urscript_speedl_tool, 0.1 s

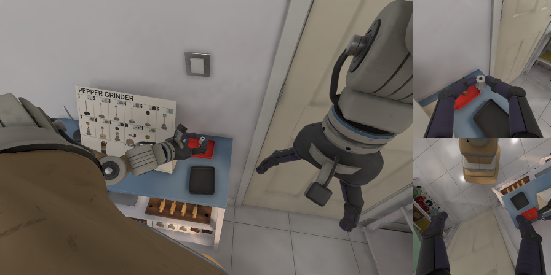R 156 307 142, 0 100 0, -75 0 66, 126, tips 0 -74 146, 0 74 147. L -15 514 431, 63 43 64, 71 1 -71, 11, tips 0 12 146, 0 -16 146. Base. Head 41 49. Camera 713, 0 76 65, 100 0 0

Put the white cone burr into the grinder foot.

speedl(in_tool([0.000, 0.000, 0.000, 0.00, 0.00, 0.00]), a=5) # right
rq_move(0) # right
set_thumb([0.000, 0.000, 0.000]) # right
set_index([0.000, 0.000, 0.000]) # right
speedl(in_tool([0.012, -0.004, -0.006, 0.00, 0.00, 0.00]), a=5) # left
rq_move(255) # left
set_thumb([0.000, 0.000, 0.000]) # left
set_index([0.000, 0.000, 0.000]) # left
set_base([0.000, 0.000, 0.00])
set_head([0.00, 0.00])
